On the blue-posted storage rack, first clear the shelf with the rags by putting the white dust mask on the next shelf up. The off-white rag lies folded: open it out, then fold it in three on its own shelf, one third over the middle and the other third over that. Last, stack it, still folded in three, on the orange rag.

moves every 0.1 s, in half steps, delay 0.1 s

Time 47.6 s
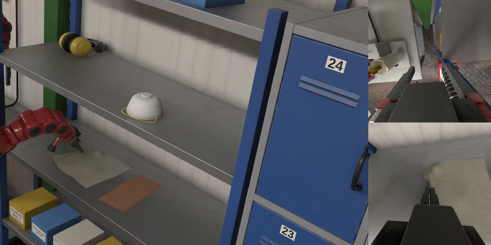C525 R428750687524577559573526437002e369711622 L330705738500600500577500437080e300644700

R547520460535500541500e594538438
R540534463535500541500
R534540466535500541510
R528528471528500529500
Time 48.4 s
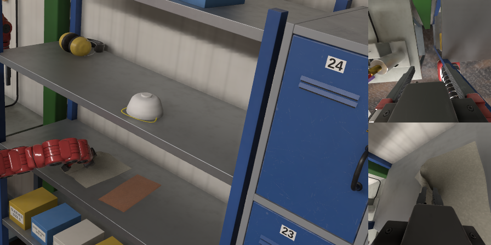C525 R439755678504563578560560448020e390719607 L330705738500600500577500437080e300644700

R546480455477500473503
R535476449477500473500
R519472439478500474506
R501470425478500474500
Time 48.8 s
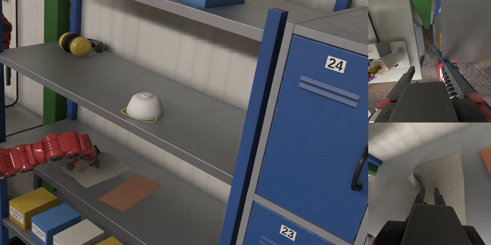C525 R445753671512570571567547443029e392717607 L331705738500600500577500437080e300644700

R491464410475500471506
R485460400473498468500
R486454391470500465506
R487450393470498465500e453488498
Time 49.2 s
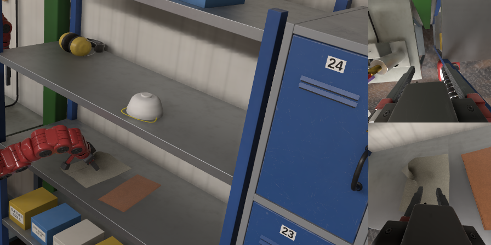C525 R445748659523575562573529438041e387717607 L330705738500600500577500437080e300644700

R486452398471500467500e441468517
R490464424479500476500e445454531
R492482451e455454533
R493494477492500497500e469458532
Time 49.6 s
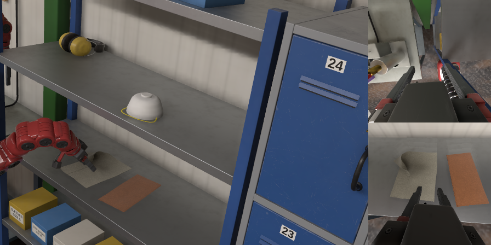C525 R443741645535578552576508436041e379715607 L330705738500600500577500437080e300644700

Re477460528
Re481460524
R499496490497500497503e479460521
R498490476495500494500e475462517
